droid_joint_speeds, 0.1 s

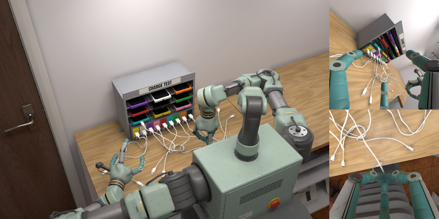R joints 85 27 -82 126 131 -121 -87, 371 -77 139, 0 0 -100, -68 -73 0, 0, tips 0 -6 133, 7 4 131, -6 5 133. L joints 45 80 -91 129 -74 -42 -26, 445 244 150, 82 -58 0, 0 0 100, 110, tips 0 63 147, 55 -32 147, -55 -31 146. Torso joints 392. Base. Camera -544 495 1253, 69 -30 -66, -42 -91 -3

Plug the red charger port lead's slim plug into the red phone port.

[-0.20, -0.08, -0.09, 0.02, -0.26, 0.03, 0.07, 1.00, 0.000, 0.000, 0.000, 0.000, 0.000, 0.000, 0.000, 0.000, 0.000, 0.00, 0.00, 0.00, 0.01, 0.02, 0.00, -0.02, 0.23, 0.000, 0.000, 0.000, 0.000, 0.000, 0.000, 0.000, 0.000, 0.000, 0.000, 0.000, 0.000, 0.00]
